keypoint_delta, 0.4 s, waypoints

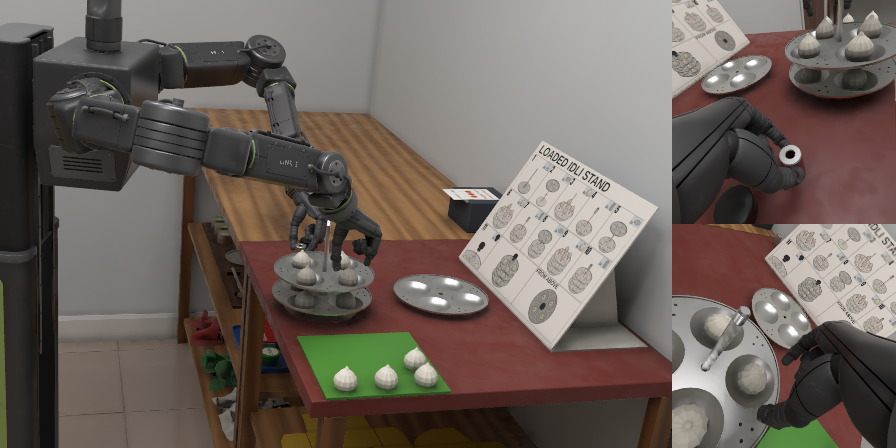R 85 591 1475, -2 100 2, 84 0 54, 32, tips 12 8 104, 12 70 105, 5 37 61, -8 35 52, -18 34 48. L -6 665 1718, -23 88 -41, -86 0 50, 11, tips 13 -22 105, 13 -55 106, 6 -36 62, -8 -34 56, -18 -32 50. Base. Camera 703, 3 33 94, 100 -9 0

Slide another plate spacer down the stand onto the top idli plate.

R526508392473496530479496538t500500500i500500500m500500501r500500502l500500501 L501439483516500490499500503t501488497i502512497m500500497r500500497l501500498 B500500500
